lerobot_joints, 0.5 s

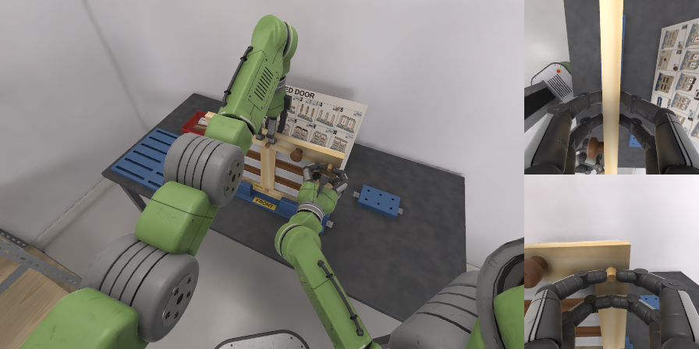R joints -21 -40 41 108 90 72 -46, 502 -257 1007, 81 -56 -14, -57 -82 0, 8, tips 19 -12 130, 18 12 131, -18 4 130, -18 -5 130. L joints -30 64 25 20 125 142 -59, 618 -115 1057, 0 0 -100, 82 -57 0, 15, tips 19 14 145, 18 -17 145, -18 -16 145, -18 15 146. Torso joints 691. Base. Head -9 52. Camera 108 -13 1531, 61 -9 -78, -15 -99 0
{"right_j1.pos": -21.3, "right_j2.pos": -40.4, "right_j3.pos": 41.2, "right_j4.pos": 107.6, "right_j5.pos": 90.4, "right_j6.pos": 72.0, "right_j7.pos": -45.9, "right_grip.pos": 6, "right_thumb_x.pos": 18.6, "right_thumb_y.pos": -11.7, "right_thumb_z.pos": 130.4, "right_index_x.pos": 18.4, "right_index_y.pos": 12.1, "right_index_z.pos": 130.8, "right_middle_x.pos": -18.4, "right_middle_y.pos": 4.4, "right_middle_z.pos": 130.0, "right_ring_x.pos": -18.4, "right_ring_y.pos": -5.2, "right_ring_z.pos": 130.2, "left_j1.pos": -30.1, "left_j2.pos": 64.4, "left_j3.pos": 25.4, "left_j4.pos": 20.0, "left_j5.pos": 125.0, "left_j6.pos": 141.5, "left_j7.pos": -59.5, "left_grip.pos": 12, "left_thumb_x.pos": 18.8, "left_thumb_y.pos": 14.3, "left_thumb_z.pos": 145.4, "left_index_x.pos": 18.4, "left_index_y.pos": -16.6, "left_index_z.pos": 145.5, "left_middle_x.pos": -18.4, "left_middle_y.pos": -15.8, "left_middle_z.pos": 145.3, "left_ring_x.pos": -18.4, "left_ring_y.pos": 15.2, "left_ring_z.pos": 145.9, "t1.pos": 690.8, "forward.pos": 0.0, "left.pos": 0.0, "turn_left.pos": 0.0, "pan.pos": -8.6, "tilt.pos": 51.6}

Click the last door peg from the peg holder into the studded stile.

{"right_j1.pos": -17.9, "right_j2.pos": -38.5, "right_j3.pos": 41.4, "right_j4.pos": 105.8, "right_j5.pos": 93.7, "right_j6.pos": 68.6, "right_j7.pos": -46.6, "right_grip.pos": 0, "right_thumb_x.pos": 18.3, "right_thumb_y.pos": 6.8, "right_thumb_z.pos": 116.4, "right_index_x.pos": 19.4, "right_index_y.pos": -17.3, "right_index_z.pos": 108.1, "right_middle_x.pos": -18.4, "right_middle_y.pos": -23.2, "right_middle_z.pos": 106.7, "right_ring_x.pos": -18.4, "right_ring_y.pos": 22.9, "right_ring_z.pos": 106.0, "left_j1.pos": -30.2, "left_j2.pos": 64.6, "left_j3.pos": 25.5, "left_j4.pos": 19.7, "left_j5.pos": 124.7, "left_j6.pos": 141.8, "left_j7.pos": -59.7, "left_grip.pos": 0, "left_thumb_x.pos": 17.8, "left_thumb_y.pos": -17.6, "left_thumb_z.pos": 126.5, "left_index_x.pos": 19.4, "left_index_y.pos": 26.6, "left_index_z.pos": 117.5, "left_middle_x.pos": -17.9, "left_middle_y.pos": 25.8, "left_middle_z.pos": 116.6, "left_ring_x.pos": -17.9, "left_ring_y.pos": -27.7, "left_ring_z.pos": 117.3, "t1.pos": 690.9, "forward.pos": 0.0, "left.pos": 0.0, "turn_left.pos": 0.0, "pan.pos": -8.6, "tilt.pos": 51.6}
